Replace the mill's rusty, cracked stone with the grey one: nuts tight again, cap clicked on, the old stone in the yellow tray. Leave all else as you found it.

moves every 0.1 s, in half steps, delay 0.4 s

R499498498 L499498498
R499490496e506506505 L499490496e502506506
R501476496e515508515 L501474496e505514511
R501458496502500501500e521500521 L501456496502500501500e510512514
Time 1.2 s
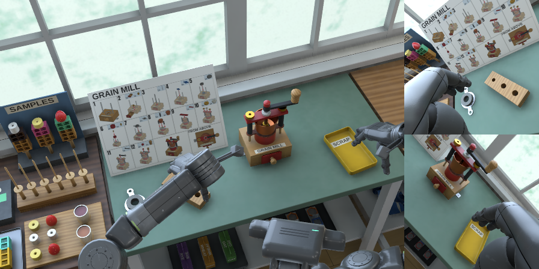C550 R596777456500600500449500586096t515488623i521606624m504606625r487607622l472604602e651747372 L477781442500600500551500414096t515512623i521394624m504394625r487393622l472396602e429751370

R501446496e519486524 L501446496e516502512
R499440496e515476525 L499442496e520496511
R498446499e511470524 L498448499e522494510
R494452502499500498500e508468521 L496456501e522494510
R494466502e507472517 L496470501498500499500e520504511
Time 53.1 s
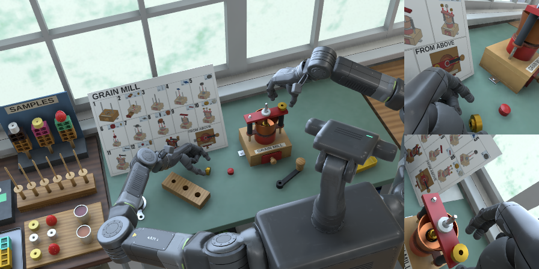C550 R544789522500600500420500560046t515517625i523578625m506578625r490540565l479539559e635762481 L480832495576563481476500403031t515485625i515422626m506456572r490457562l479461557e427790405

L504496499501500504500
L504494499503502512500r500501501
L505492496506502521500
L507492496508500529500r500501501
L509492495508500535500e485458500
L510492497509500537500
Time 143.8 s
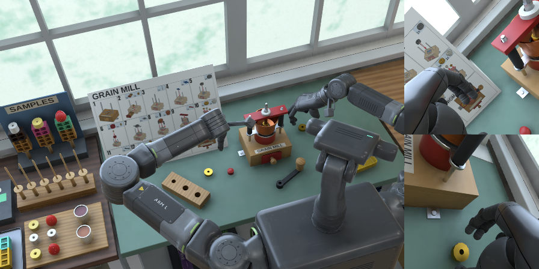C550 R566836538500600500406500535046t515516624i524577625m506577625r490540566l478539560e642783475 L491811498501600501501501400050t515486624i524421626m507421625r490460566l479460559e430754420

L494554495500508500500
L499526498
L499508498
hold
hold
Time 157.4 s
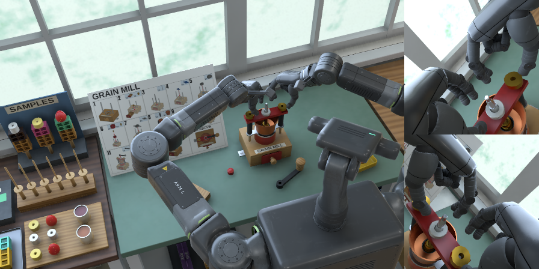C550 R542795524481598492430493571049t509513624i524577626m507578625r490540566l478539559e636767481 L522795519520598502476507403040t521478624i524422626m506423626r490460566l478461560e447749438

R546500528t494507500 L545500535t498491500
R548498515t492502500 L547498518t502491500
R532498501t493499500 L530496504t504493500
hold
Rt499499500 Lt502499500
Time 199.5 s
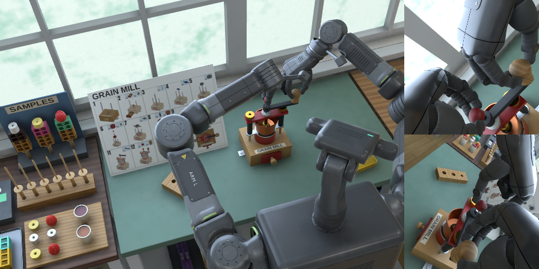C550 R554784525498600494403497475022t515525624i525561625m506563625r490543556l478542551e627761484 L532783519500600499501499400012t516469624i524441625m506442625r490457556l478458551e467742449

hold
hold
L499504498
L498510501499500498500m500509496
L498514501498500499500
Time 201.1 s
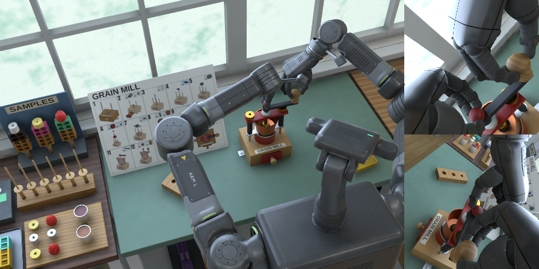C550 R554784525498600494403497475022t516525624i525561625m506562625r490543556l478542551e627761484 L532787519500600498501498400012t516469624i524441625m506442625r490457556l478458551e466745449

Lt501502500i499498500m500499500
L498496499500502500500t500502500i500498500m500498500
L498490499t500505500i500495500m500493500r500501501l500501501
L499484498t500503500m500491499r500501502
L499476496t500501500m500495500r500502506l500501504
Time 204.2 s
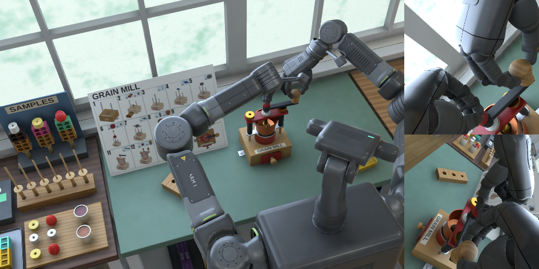C550 R554784525498600495403497475022t515525624i523562625m507562625r490543556l478542551e626761484 L532784519501600502501502400000t514457624i524450625m506452623r490460562l479461556e466743449

L498496499l500500501
L498484499
L499482496t501492498m500501500
Lt501491497i499503499
Lt501490496i499504498m500503498
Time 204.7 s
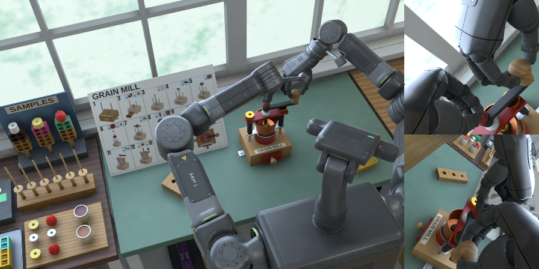C550 R554784525498600494403497475022t515525624i523562625m507562625r490543556l478542551e626761484 L532784519500600500501500400000t515458624i523449625m506451624r490459561l479460555e467743449

Lt501489496i499505498
Lt501489496m500504498r500500499l500500499
R499500498t502515497i499490497m500496499 L493488492t501493497i499502499m500500499
Rt501500500i500499500m500499500 L488472481t500512501i501487502m501484502r500500502l500500501
Rt500499500i500501500m500501500 L479450464t499532502i501474502m501470502r500500505l501502503e478472481
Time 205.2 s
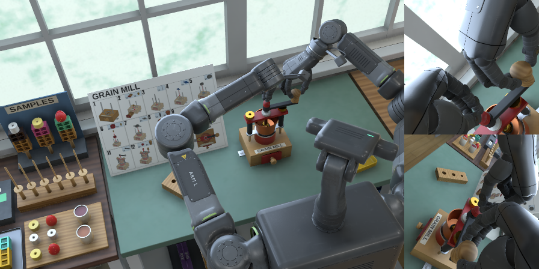C550 R554784525498600494403497475022t515525624i523562625m507562625r490543556l478542551e627761484 L532782519500600500501500400000t515456624i524449625m506450624r490459561l479460556e467742449

Rt500499500i499502500m500502500 L473430450t500537501i501470501m501468501e464462469
Rt500499500i499502500m500503500 L466418439t500529499i499476499m499475499r500500502l501501503e463458465
Rt500498500i499503500m500503500 L465414435i499485499m499487499r500500501e462462463
R497492497t500494499i500510499m500509499r500498504l501498502 L462418434i499492499e464464461
R498476499t500490500i501514500m500513500l501498503e496482501 L462420432t499502500m500498500e463462459
R499460496t500487500i501517500m500517500r500498507l501498506 L465438435
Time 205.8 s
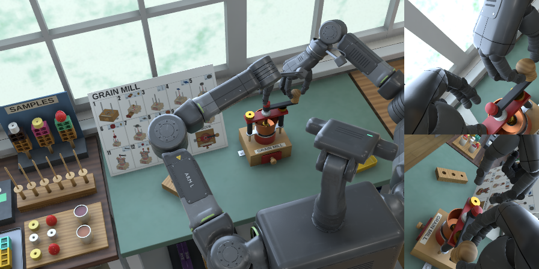C550 R554784525498600494403497475027t515522625i523564626m507564625r490543556l478542551e627761484 L528771512500600501501501400050t515486625i525422627m507420626r490459565l479462558e460735443

R503442495t500486500i500516500m500517500r500500504 L469458444
R512430490t500491500r500500503 L478486459
R531420485t500496500r500500502l500500502 L486508475
R549422475i500502500r500500502l500500502 L494518487
R565428467m499500500r500500502
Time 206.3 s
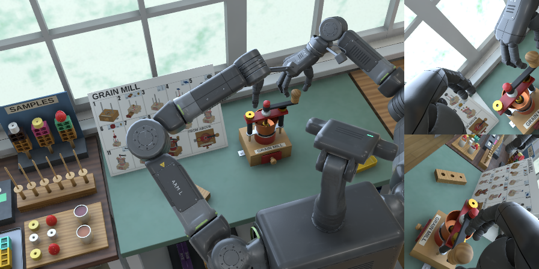C550 R554779525498600494403497475055t515510625i524581626m507581625r490541561l479539555e626757484 L519753496500600501501501400070t515496624i524411625m506411625r490459566l479461559e451727433

R572436460e554474478 L501502498
R580444458r500499501l500500501
R578456459r500499501
R570470463
R554488470l501500500
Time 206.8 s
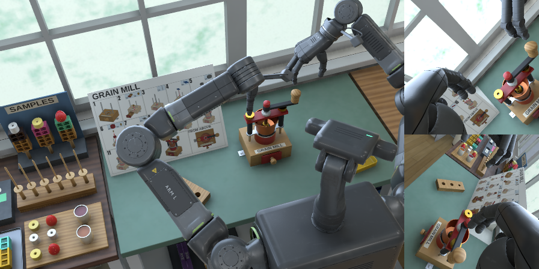C550 R565761520498600495403497475070t515504625i523589626m506589625r490541565l478539559e634750481 L516755491500600500501500400070t515496624i524411625m506411625r490459566l479461559e448728431

R536504479
R517512487
hold
R499498496 L497498497
hold
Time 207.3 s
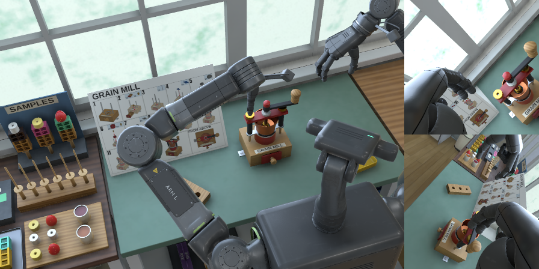C550 R582753511498600495403497475070t515504625i523589626m506589625r490540566l479539560e646749475 L516755491500600500501500400070t515496624i524411625m506411625r490459566l479461559e448728431

hold
hold
hold
hold
hold
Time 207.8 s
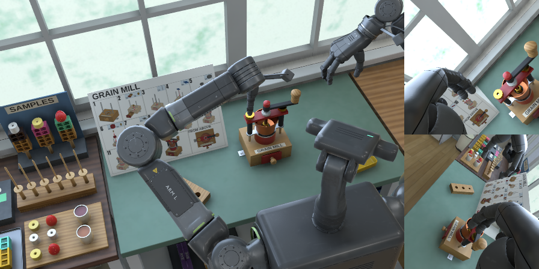C550 R584754510498600494403497475070t515504625i523589626m506589625r490540566l479539559e647750474 L516755491500600500501500400070t515496624i524411625m506411625r490459566l479461559e448728431

hold
hold
hold
hold
hold
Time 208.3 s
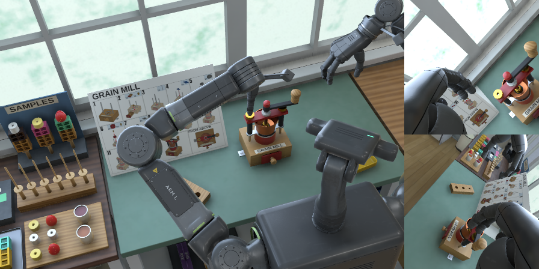C550 R584754510498600494403497475070t515504625i523589626m506589625r490540566l479539559e647750474 L516755491500600500501500400070t515496624i524411625m506411625r490459566l479461559e448728431

hold
hold
hold
hold
hold
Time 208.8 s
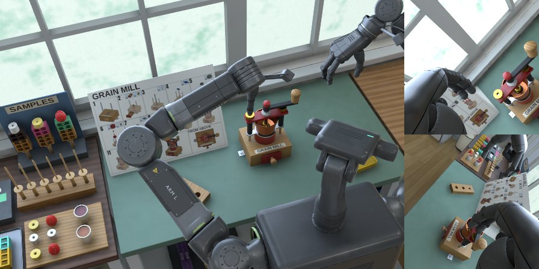C550 R584754510498600494403497475070t515504625i523589626m506589625r490540566l479539559e647750474 L516755491500600500501500400070t515496624i524411625m506411625r490459566l479461559e448728431

done
